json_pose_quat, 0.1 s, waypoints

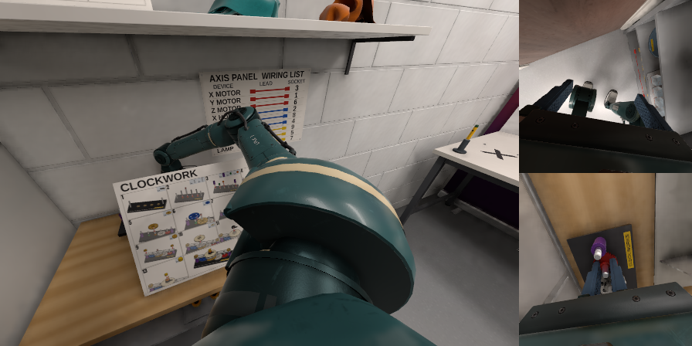R 498 -485 822, 0 0 -100, -65 76 0, 16. L 292 112 665, 10 -6 -99, 13 -99 7, 110. Base. Head -72 34. Camera 56 -84 1311, 25 -78 -57, -95 -31 0
{"right": {"position": [0.498, -0.485, 0.822], "rotation": [0.000, 0.344, -0.939, -0.001], "gripper": 0.016}, "left": {"position": [0.292, 0.112, 0.665], "rotation": [0.031, 0.996, 0.068, 0.050], "gripper": 0.110}, "base": [0.000, 0.000, 0.000], "head": [-1.260, 0.601]}

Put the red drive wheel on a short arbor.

{"right": {"position": [0.498, -0.485, 0.816], "rotation": [-0.001, 0.344, -0.939, 0.000], "gripper": 0.000}, "left": {"position": [0.292, 0.112, 0.664]}, "head": [-1.258, 0.601]}
